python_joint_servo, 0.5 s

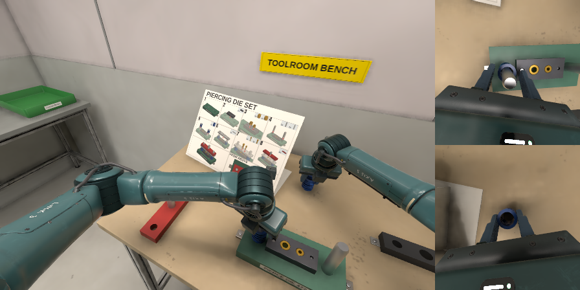R joints 69 23 -74 55 -122 67 36, 670 -195 894, 37 -1 -93, -4 -100 -1, 37. L joints 65 17 -80 108 -128 88 55, 422 -28 934, 29 -16 -94, -50 -87 0, 52. Torso joints 441. Base. Camera 116 19 1387, 80 18 -57, 22 -98 0
right.servo_j([1.213, 0.394, -1.292, 0.963, -2.132, 1.173, 0.625])
right.gripper.move(0.037)
left.servo_j([1.135, 0.300, -1.397, 1.876, -2.238, 1.539, 0.967])
left.gripper.move(0.052)
torso.move(0.441)
base.move(0.000, 0.000, 0.000)

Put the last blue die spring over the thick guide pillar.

right.servo_j([1.246, 0.586, -1.274, 1.402, -2.136, 1.382, 0.863])
right.gripper.move(0.000)
left.servo_j([1.265, 0.307, -1.261, 1.936, -2.064, 1.689, 0.982])
